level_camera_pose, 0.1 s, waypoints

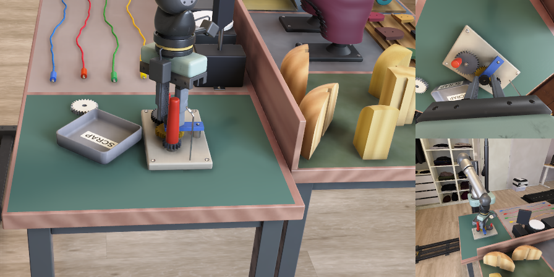R -18 585 1003, 1 100 -9, 79 -6 -61, 27. Camera 642, 4 53 85, 100 -8 0
R495646501501600491579494439027

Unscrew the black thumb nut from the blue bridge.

R495646501501600491525491404027
